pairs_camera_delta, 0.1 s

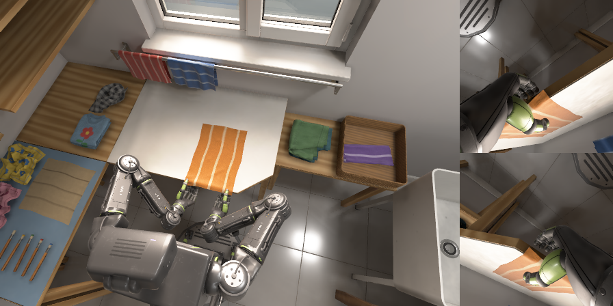R -12 199 1098, 25 -89 39, 6 42 91, 60, tips 15 9 124, 21 84 126, 4 84 125, -13 84 122, -28 87 109. L -206 154 1127, 26 -88 40, -7 -43 -90, 59, tips 15 -10 124, 21 -84 125, 4 -84 125, -13 -85 121, -27 -87 109. Base. Camera 1887, -7 -39 -92

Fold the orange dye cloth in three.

R: position x=+0 y=-1 z=-1 rotation rx=-0.1 ry=+0.0 rz=+0.0 grip=-4 thumb thumb_x=+0 thumb_y=+6 thumb_z=+0 index index_x=+0 index_y=-5 index_z=+0 middle middle_x=+0 middle_y=-6 middle_z=+0 ring ring_x=+0 ring_y=-6 ring_z=+0 little little_x=+0 little_y=-6 little_z=+0 | L: position x=+0 y=+0 z=+0 rotation rx=-0.1 ry=-0.4 rz=-0.1 grip=-4 thumb thumb_x=+0 thumb_y=-6 thumb_z=+0 index index_x=+0 index_y=+6 index_z=+0 middle middle_x=+0 middle_y=+6 middle_z=+0 ring ring_x=+0 ring_y=+6 ring_z=+0 little little_x=+0 little_y=+6 little_z=+0 | base forward=+0 left=+0 turn_left=+0.0
